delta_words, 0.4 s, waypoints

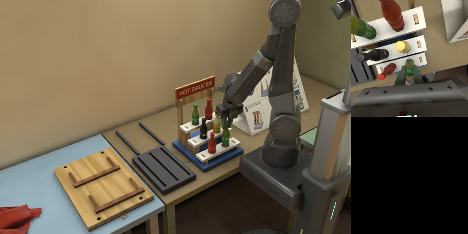R 202 859 1305, -7 98 16, 91 0 42, 17. Base. Camera 1844, -1 53 85, 100 3 0

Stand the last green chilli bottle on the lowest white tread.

R left 2 down 2 near 1 tipaway 0 close 17 B500500500
